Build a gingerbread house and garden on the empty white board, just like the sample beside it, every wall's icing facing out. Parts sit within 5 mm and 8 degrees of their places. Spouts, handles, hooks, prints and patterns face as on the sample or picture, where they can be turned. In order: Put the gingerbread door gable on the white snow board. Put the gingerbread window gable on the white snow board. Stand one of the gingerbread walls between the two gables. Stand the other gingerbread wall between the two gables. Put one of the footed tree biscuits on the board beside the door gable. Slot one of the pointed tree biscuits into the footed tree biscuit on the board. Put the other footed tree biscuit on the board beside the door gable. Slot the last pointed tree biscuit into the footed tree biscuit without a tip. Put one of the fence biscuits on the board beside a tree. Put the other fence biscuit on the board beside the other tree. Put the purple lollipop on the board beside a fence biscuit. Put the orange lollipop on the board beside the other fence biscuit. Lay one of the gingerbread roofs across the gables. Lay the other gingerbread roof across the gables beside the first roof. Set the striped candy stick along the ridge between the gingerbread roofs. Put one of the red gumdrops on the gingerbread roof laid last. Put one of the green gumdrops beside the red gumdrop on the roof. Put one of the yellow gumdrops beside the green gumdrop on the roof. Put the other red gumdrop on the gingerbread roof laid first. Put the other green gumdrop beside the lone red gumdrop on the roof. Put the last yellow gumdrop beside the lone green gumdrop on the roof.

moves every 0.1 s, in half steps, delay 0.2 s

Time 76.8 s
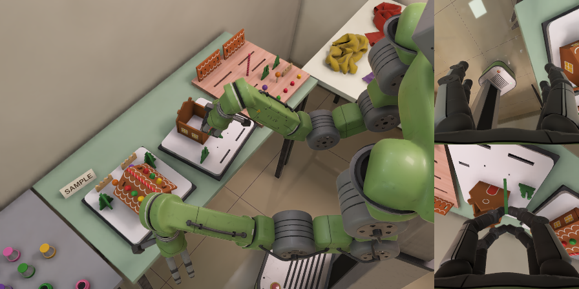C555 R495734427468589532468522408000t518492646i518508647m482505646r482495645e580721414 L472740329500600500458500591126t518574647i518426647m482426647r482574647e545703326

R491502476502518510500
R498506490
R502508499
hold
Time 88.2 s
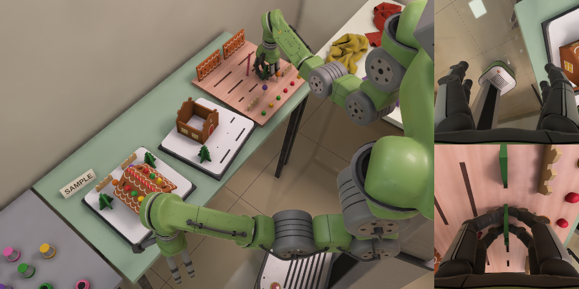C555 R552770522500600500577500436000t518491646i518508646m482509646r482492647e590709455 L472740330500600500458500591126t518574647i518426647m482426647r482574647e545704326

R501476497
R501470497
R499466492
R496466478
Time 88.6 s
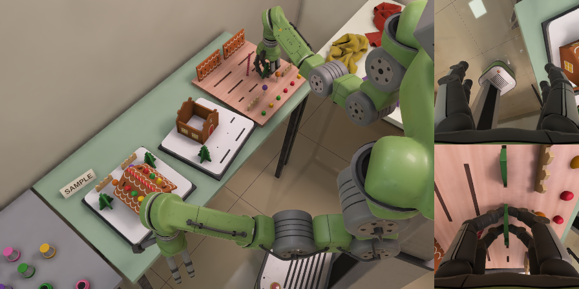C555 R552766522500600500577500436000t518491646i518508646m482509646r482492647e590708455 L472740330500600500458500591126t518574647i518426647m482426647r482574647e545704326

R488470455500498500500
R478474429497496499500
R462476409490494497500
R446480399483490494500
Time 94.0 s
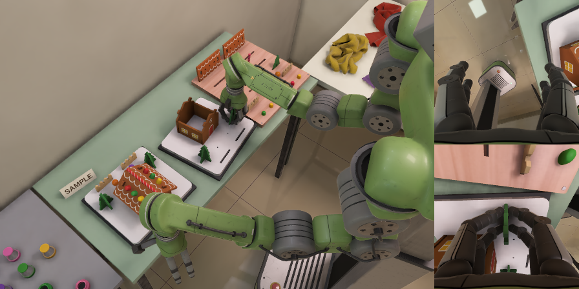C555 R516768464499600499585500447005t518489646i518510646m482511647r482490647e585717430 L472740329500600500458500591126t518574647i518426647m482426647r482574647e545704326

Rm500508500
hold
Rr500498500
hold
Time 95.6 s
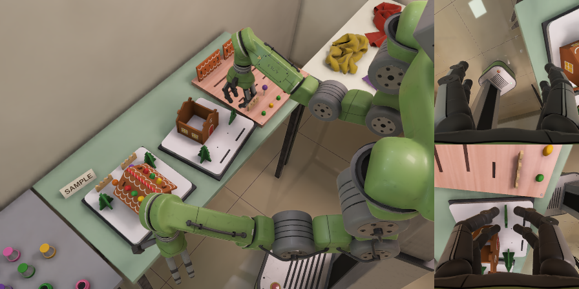C555 R523749472496600496584501446024t518480646i518520646m482520647r482480646e586707433 L472740329500600500458500591126t518574647i518426647m482426647r482574647e545704326

R591488614481510513500
R586492613483508513500
R583496616484506510500
R576502619488506507500
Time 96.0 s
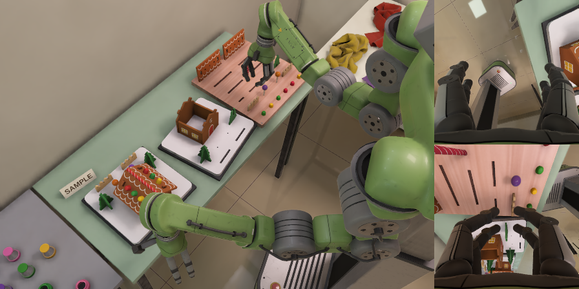C555 R539745494486598483580501440024t518480646i518520646m482520647r482480646e592703444 L472740330500600500458500591126t518574647i518426647m482426647r482574647e545704326

R568508622493506505500
R557516613497504503500
R545520599
R530522570501500502500
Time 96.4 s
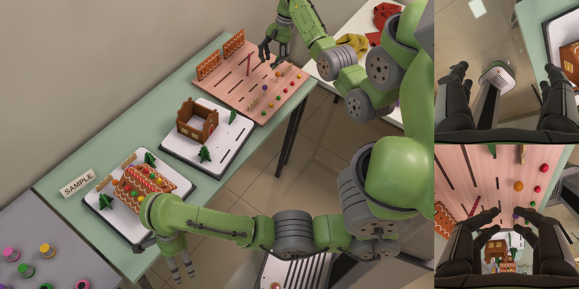C555 R555745519479594474578500437024t518480646i518520646m482520647r482480646e594697463 L472740330500600500458500591126t518574647i518426647m482426647r482574647e545704326

R518520542
R509516518
R501510504
R499504498
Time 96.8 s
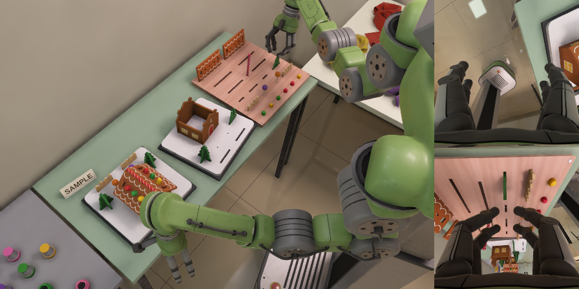C555 R562750535477593472577500437024t518480646i518520646m482520647r482480646e596693477 L472740330500600500458500591126t518574647i518426647m482426647r482574647e545704326

R499502498
hold
hold
hold
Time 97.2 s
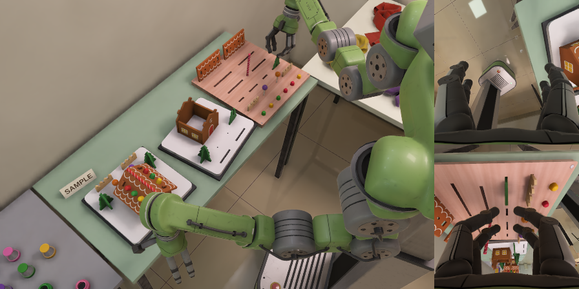C555 R562751536478594473577500436024t518480646i518520646m482520647r482480646e596694478 L472740330500600500458500591126t518574647i518426647m482426647r482574647e545704326

hold
R500496496
R500496494
hold
hold
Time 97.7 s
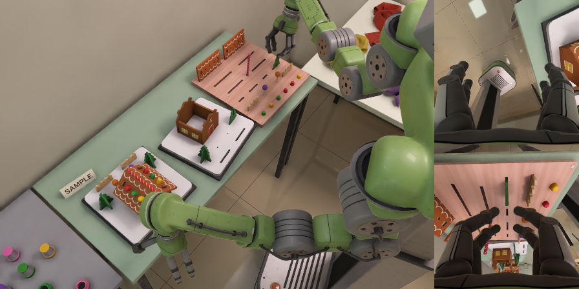C555 R562751536478594473577500436024t518480646i518520646m482520647r482480646e596694477 L472740330500600500458500591126t518574647i518426647m482426647r482574647e545704326

hold
R501514497t500504500i500495500m500495500r500504500
R500530496
R502532495501502497500t500504500m500495500r500505500
R501522497t500504500i500495500m500495500r500505500
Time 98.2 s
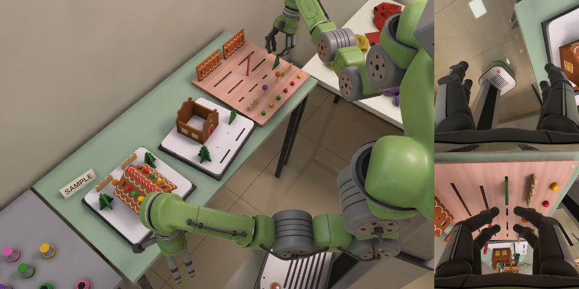C555 R562752535478594473577500436023t518481646i518519646m482519647r482480646e596694477 L472740330500600500458500591126t518574647i518426647m482426647r482574647e545704326

R501510497t500504500i500495500m500495500r500505500
Rt500504500m500495500r500505500
Rt500504500i500495500m500495500r500505500
Rt500504500i500495500m500495500r500505500
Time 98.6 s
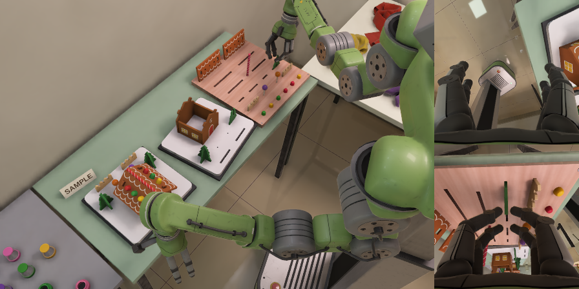C555 R562758535479594474577500436011t518487646i518513647m482513647r482486646e596697477 L472740330500600500458500591126t518574647i518426647m482426647r482574647e545704326

R501498497t500504500i500495500m500495500r500505500
Rt500499500i500499500m500495500r500505500
Rt500502499i500496498m500497499r500503499
Rt500507497i500488495m500490495r500509495
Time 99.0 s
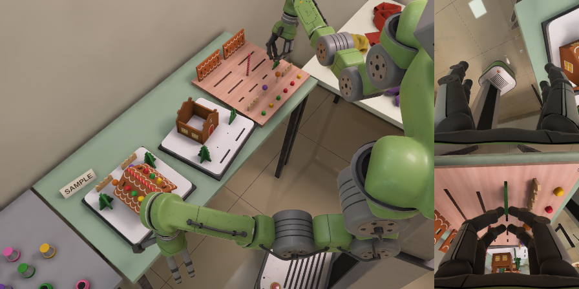C555 R562758535479594474577500436004t518490647i518510647m482508647r482492647e596697477 L472740330500600500458500591126t518574647i518426647m482426647r482574647e545704326

Rt500513494i500482491m500483490r500516491
Rt500514493i500480490m500481489r500518490
Rt500514493m500482490
hold
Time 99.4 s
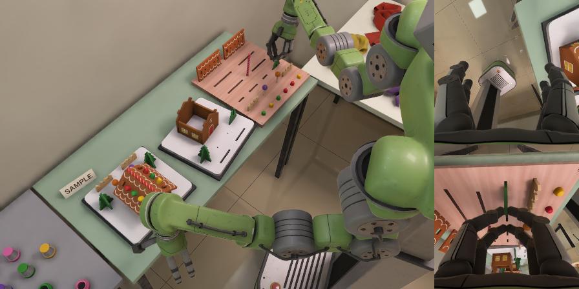C555 R562758535479594474577500436001t518491646i518508646m482505646r482494646e596697477 L472740330500600500458500591126t518574647i518426647m482426647r482574647e545704326

Rt500513494
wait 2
R501494497
R501490497
R501484497
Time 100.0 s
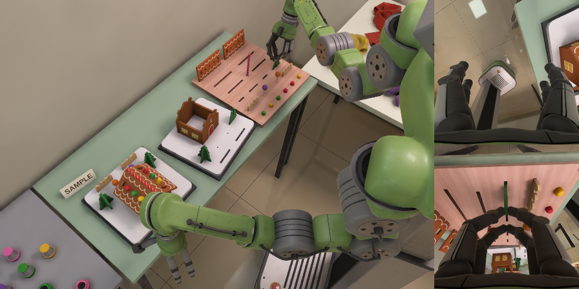C555 R562758535479594474577500436001t518491646i518508646m482505646r482494645e596697477 L472740330500600500458500591126t518574647i518426647m482426647r482574647e545704326

R501478497
R501470497
R500466494
R493468486500502500500
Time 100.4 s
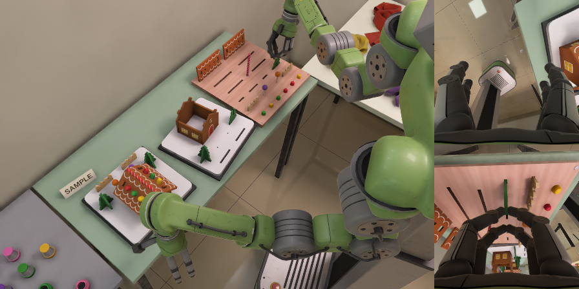C555 R562754535479594474577500436001t518491646i518508646m482505646r482494645e596696477 L472740330500600500458500591126t518574647i518426647m482426647r482574647e545704326

R480470475502508499500
R463472456504514499500
R446476435506522498500
R428480416508528497500
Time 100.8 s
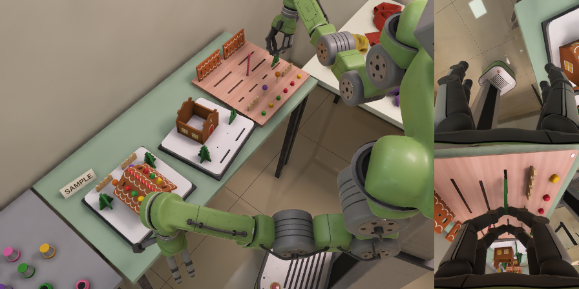C555 R559749532478595476574500433001t518491646i518508646m482505646r482494645e595695474 L472740330500600500458500591126t518574647i518426647m482426647r482574647e545704326

R419484406508532497500
R413484404506532498500
R414484406506534500500e484532427 Le498502501
R414482410509540501500e485530431
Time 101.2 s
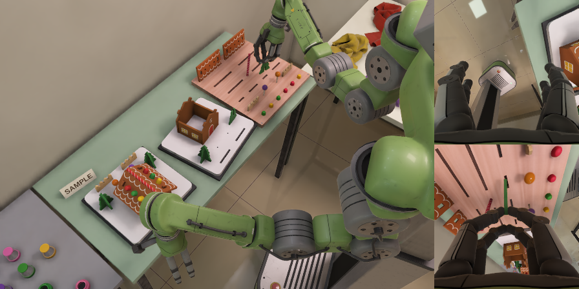C555 R544745516476596486559503420000t518491646i518508646m482505646r482494645e592703459 L472740330500600500458500591126t518574647i518426647m482426647r482574647e545704326

R415482414510546503500
R413478421511554507500
R415476425512558508500
R426476425511562513500
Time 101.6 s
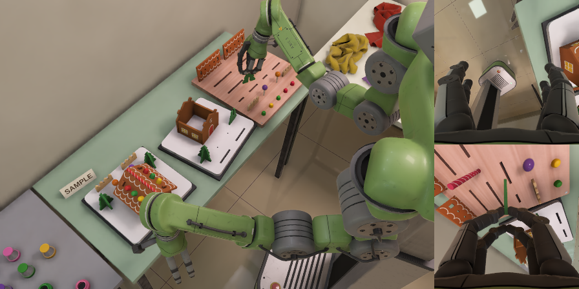C555 R526741498474596501533510406000t518491646i518508646m482505646r482494645e589710445 L472740330500600500458500591126t518574647i518426647m482426647r482574647e545704326

R443476421510562516500
R471474410509562520500
R496476403510560522500
R519484406508552523500
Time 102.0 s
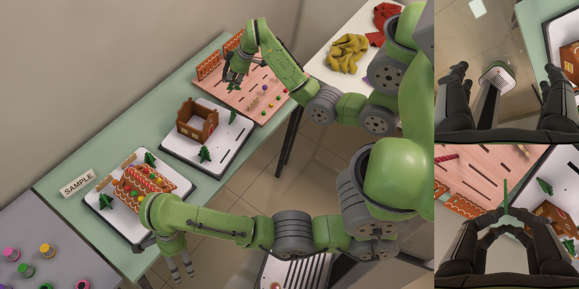C555 R512736483470593521490519402000t518491646i518508646m482505646r482494645e586717434 L472740330500600500458500591126t518574647i518426647m482426647r482574647e545704326

R527490418508542521500
R525500440504530516500
R517508464501520508500
R508512486
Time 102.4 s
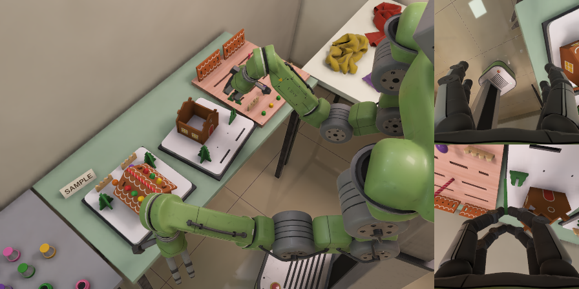C555 R515733465466586539455521413000t518491646i518508646m482505646r482494645e595723422 L472740329500600500458500591126t518574647i518426647m482426647r482574647e545704326

R503510497
R502506499500500500500
hold
hold
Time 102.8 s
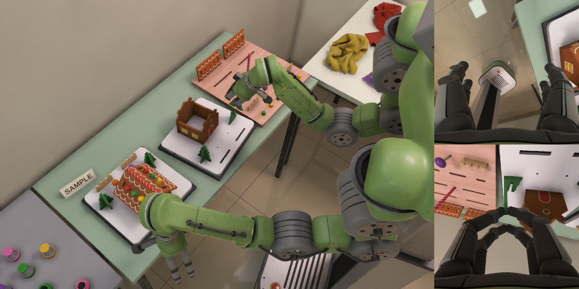C555 R516735462467585541449520416000t518491646i518508646m482505646r482494645e598725420 L472740329500600500458500591126t518574647i518426647m482426647r482574647e545704326

R503498501
hold
hold
R503500501
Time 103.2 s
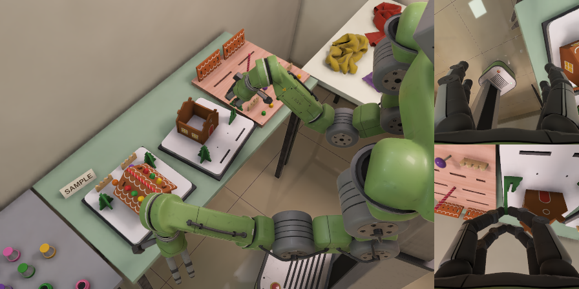C555 R516735462467585541449520416000t518491646i518508646m482505646r482494645e599725419 L472740329500600500458500591126t518574647i518426647m482426647r482574647e545704326

R503500503
R503500503
hold
hold
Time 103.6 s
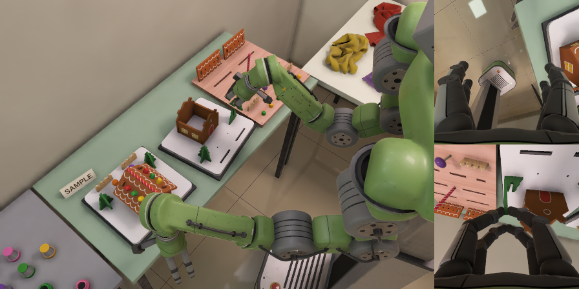C555 R516735463467585541449520416000t518491646i518508646m482505646r482494645e598725420 L472740329500600500458500591126t518574647i518426647m482426647r482574647e545704326

R501504502498502501500
R501508502498504501500
R501510502498504501500
R500508500
R498506501
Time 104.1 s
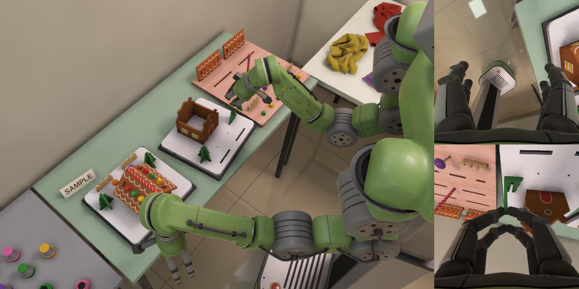C555 R516736463467585541448520417000t518491646i518508646m482505646r482494645e598726420 L472740329500600500458500591126t518574647i518426647m482426647r482574647e545704326

R497502503
R495502504499500498500
R492502507499502496500
R488504509494504489500
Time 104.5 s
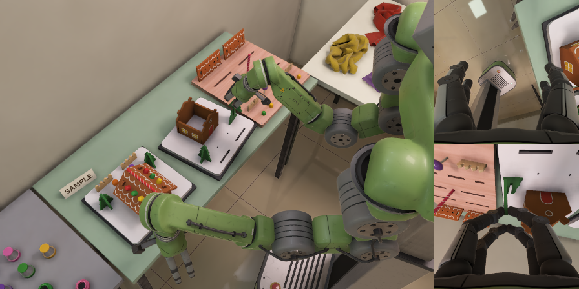C555 R515738463467585541447519417000t518491646i518508646m482505646r482494645e598726420 L472740329500600500458500591126t518574647i518426647m482426647r482574647e545704326

R486508509490504484500
R490516508489504483500
R494520507490504484500
R497520503494502489500
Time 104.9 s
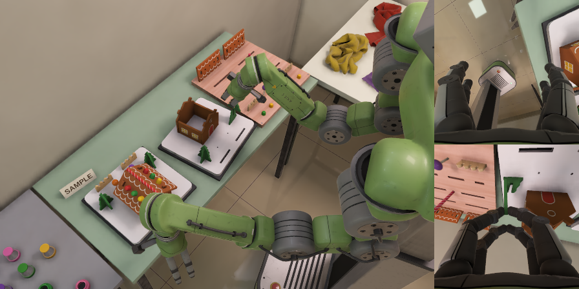C555 R513739465474589538447520418000t518491646i518508646m482505646r482494645e592724422 L472740329500600500458500591126t518574647i518426647m482426647r482574647e545704326

R500516500
R504514499
R504510499
R502506499
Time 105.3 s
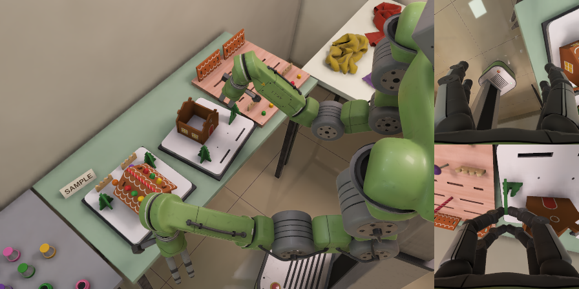C555 R512743466482592534447520418000t518491646i518508646m482505646r482494645e588722423 L472740329500600500458500591126t518574647i518426647m482426647r482574647e545704326

R499504498
R499502496
R500502494
R500502496497500503500
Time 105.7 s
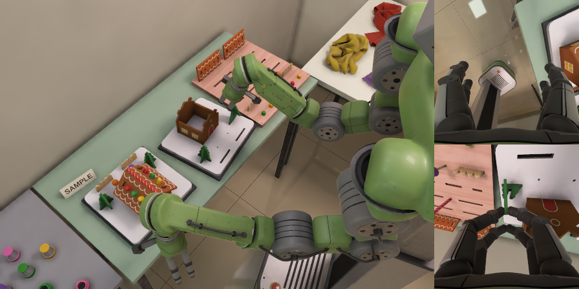C555 R512745465482592534447520418000t518491646i518508646m482505646r482494645e589723423 L472740329500600500458500591126t518574647i518426647m482426647r482574647e545704326

R502502499493500505500
R507502506486500509500
R509506512481500511500
R510510516478500515500
